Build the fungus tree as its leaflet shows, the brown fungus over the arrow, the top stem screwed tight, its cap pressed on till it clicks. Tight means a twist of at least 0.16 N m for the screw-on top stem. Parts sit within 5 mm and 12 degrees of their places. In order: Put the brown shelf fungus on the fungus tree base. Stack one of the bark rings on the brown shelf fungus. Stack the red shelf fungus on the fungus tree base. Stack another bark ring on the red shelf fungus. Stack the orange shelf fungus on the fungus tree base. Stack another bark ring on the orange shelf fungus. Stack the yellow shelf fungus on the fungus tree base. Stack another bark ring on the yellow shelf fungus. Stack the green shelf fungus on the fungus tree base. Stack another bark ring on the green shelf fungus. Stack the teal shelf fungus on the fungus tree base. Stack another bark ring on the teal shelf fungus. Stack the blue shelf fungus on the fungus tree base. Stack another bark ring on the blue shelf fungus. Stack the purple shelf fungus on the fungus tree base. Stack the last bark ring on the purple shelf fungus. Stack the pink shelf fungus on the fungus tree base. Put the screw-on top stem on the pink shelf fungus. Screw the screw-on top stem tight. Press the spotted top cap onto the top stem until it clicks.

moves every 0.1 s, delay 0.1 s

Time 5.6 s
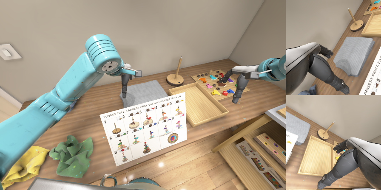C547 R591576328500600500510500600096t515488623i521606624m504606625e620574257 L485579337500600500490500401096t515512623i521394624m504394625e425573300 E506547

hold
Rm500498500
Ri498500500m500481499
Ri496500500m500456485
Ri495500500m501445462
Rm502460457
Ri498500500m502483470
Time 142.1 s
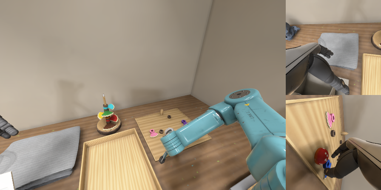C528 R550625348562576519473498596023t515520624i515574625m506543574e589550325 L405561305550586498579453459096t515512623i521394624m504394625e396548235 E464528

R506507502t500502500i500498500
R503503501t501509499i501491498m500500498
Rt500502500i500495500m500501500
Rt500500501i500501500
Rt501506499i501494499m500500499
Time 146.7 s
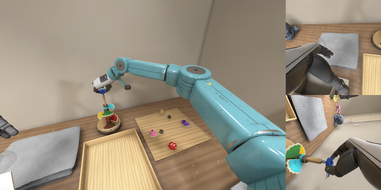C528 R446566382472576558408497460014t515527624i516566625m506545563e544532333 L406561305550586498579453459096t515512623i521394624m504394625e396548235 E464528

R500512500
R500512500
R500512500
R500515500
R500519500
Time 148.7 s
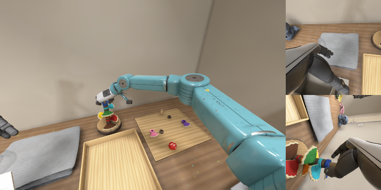C528 R448582379472576558408497460022t515521624i515573625m506543573e547539334 L406561305550586498578453459096t515512623i521394624m504394625e396548235 E464528

R534487474497508499500e537474496
R542495478494519498500e537474493
R542502487490528498500e531482493
R537505496488533499500
R534508504487536500500
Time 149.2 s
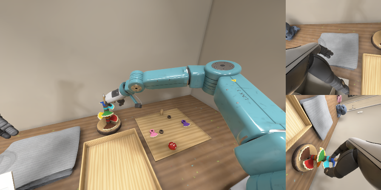C528 R468579369491582556401497489022t515521624i515573625m506544574e564528332 L405561305550586498579453459096t515512623i521394624m504394625e396548235 E464528

R532508508487537501500
R532509510488538503500
R532510510488537505500e505500500
R532510511489537506500
R533510512490537507500
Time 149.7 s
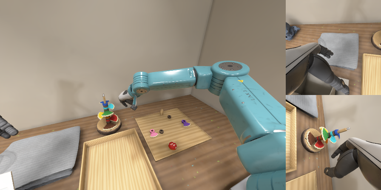C528 R486584372517593532416497554022t515521624i515573625m506544574e569529331 L406561305550586498579453459096t515512623i521394624m504394625e396548235 E464528

R533511512492537509500
R534512513493537510500
R534512512494536510500e511505498
R534511512495536511500
R534511511497537512500
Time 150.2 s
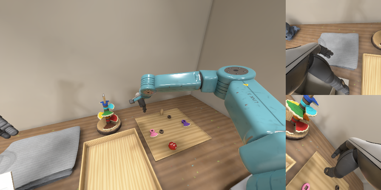C528 R504590377513599507468497595022t515521624i515573625m506544574e575532330 L406561305550586498579453459096t515512623i521394624m504394625e396548235 E464528

R535512511499537512500
R535513510501537511500
R534513510502536511500e510507497
R534513509504536511500e509506497
R534512509505537511500e509508497
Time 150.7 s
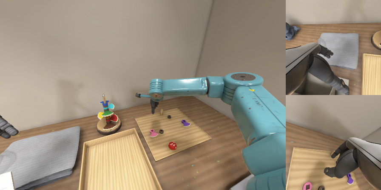C528 R521597383494600505535497594022t515521624i515573625m506544574e582537328 L406561305550586498579453459096t515512623i521394624m504394625e396548235 E464528

R534513509507537510500e504507499
R533514510508537509500e502508500
R532515510509536508500e499508501
R533517510510536506500
R535520513509531504500
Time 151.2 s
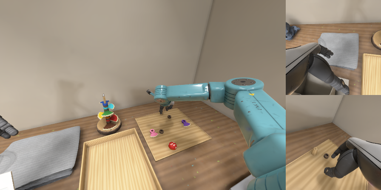C528 R539604389487596526586498551022t515521624i515573625m506544574e584541328 L406561305550586498579453459096t515512623i521394624m504394625e396548235 E464528

R537526516507523502500
R529525516504513501500
R517521513
R507512508501501500500
hold
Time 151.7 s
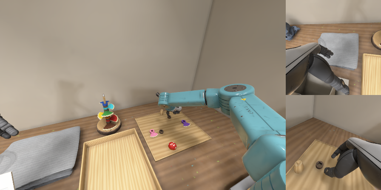C528 R553616397493593537597498524022t515521624i515573625m506544574e583547328 L405561305550586498579453459096t515512623i521394624m504394625e396548235 E464528

hold
R498508506
R497517512
R495521514
R496520513t500502500i500497500e482507506
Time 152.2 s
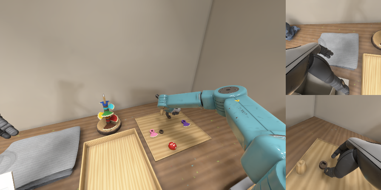C528 R552621400493593537597498524022t515521624i515573625m506544574e580549330 L405561305550586498579453459096t515512623i521394624m504394625e396548235 E464528

R498516510t500508500i500492500
R499512506t500502500i500498500
R499507503t500506499i501494499m500500499
Rt500503500i500496500m500500501
R500502500
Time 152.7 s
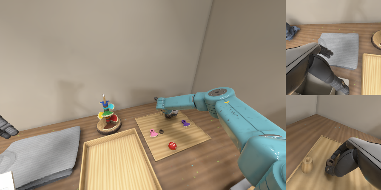C528 R551627404493593537597498524013t515527624i515567625m506544573e574552332 L406561305550586498579454459096t515512623i521394624m504394625e396548235 E464528

Rt501500500i500499500m500500501
Rt501504499i501496498m500500498
Rt501508498i501492497m500500497
Rt501509498i501492498m500500497
Rt501510498i501492498m500500497
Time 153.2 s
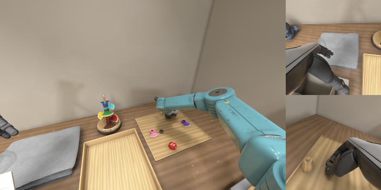C528 R551627404493592537597498524012t515527624i515564624m507544572e574552331 L406561305550586498579453459096t515512623i521394624m504394625e396548235 E464528

R501500500t501509498m500500497
R499494500m500500497
R496485500i501493498m500500497
R485476497500498500500t500505499i500497499m500500497
R473471495500496500500t500504500i500498500m500500497
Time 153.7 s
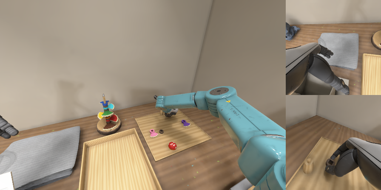C528 R550623404493593537597498524012t515528624i515565625m507544568e574551331 L406561305550586498579453459096t515512623i521394624m504394625e396548235 E464528

R458473493500488500500
R447477491500479500500m500501500e491486503
R441480490500471500500i501494499m500500501
R441480490500467500500
R444475491500465500500t501505499
